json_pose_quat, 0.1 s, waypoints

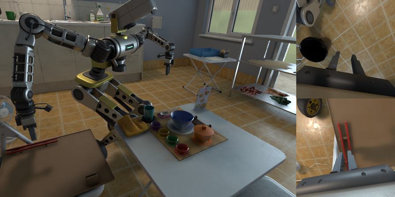R -98 -562 496, 0 0 -100, 81 -59 0, 14. L 265 399 598, 0 0 -100, 0 100 0, 36. Base. Camera 605 -1009 1012, -31 86 -41, 93 35 4
{"right": {"position": [-0.098, -0.562, 0.496], "rotation": [0.000, 0.892, 0.453, 0.002], "gripper": 0.014}, "left": {"position": [0.265, 0.399, 0.598], "rotation": [0.001, 0.001, 1.000, 0.000], "gripper": 0.036}, "base": [0.000, 0.000, 0.000]}

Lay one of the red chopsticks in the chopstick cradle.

{"right": {"position": [-0.109, -0.564, 0.492], "rotation": [0.000, 0.902, 0.431, 0.002]}, "left": {"position": [0.265, 0.400, 0.598], "rotation": [0.000, 0.003, 1.000, 0.000]}}
